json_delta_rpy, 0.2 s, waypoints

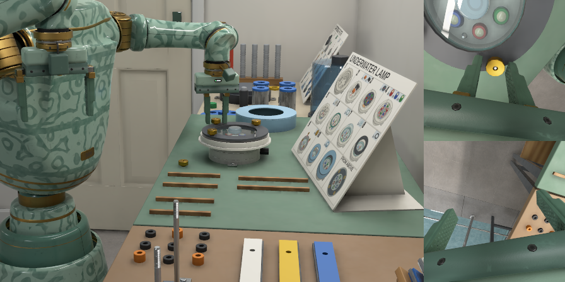R 358 -371 1037, -1 0 -100, 67 75 -1, 110. L 444 180 907, 0 0 -100, -85 -53 0, 34. Base. Camera 1089 -1316 1319, -39 88 -28, 91 40 0

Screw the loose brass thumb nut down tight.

{"right": {"position": {"x": -0.3, "y": -0.3, "z": 0.0}, "rotation": {"roll": 0.1, "pitch": -0.4, "yaw": 0.7}}, "left": {"position": {"x": -0.4, "y": 0.2, "z": 0.7}, "rotation": {"roll": 0.0, "pitch": 0.0, "yaw": 31.0}}, "base": {"forward": 0.0, "left": 0.1, "turn_left": 0.1}}
